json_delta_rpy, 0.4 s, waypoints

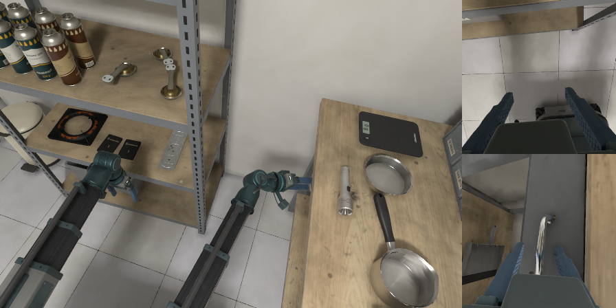R 817 -510 758, 42 -82 -39, 0 -43 90, 47. L 651 170 613, 0 0 -100, 0 -100 0, 80. Camera 223 -311 1653, 58 10 -81, 25 -97 6

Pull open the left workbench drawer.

{"right": {"position": {"x": -0.3, "y": -5.6, "z": 0.1}, "rotation": {"roll": -0.1, "pitch": -0.1, "yaw": 0.0}, "grip": 0.09}, "left": {"position": {"x": -0.1, "y": -0.1, "z": -0.3}}}
